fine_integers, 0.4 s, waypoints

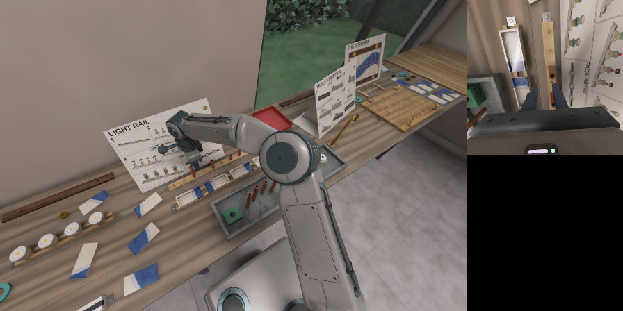R 8 625 123, 0 -2 -100, 0 100 -2, 29. Base. Head 60 54. Camera -41 214 717, 29 51 -81, 87 -50 0
772,62490,12326,32,31375,-258,2859,0,0,0,10512,9489

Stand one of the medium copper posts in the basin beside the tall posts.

-1263,64418,11867,134,31340,-75,2859,0,2,1,10506,9490
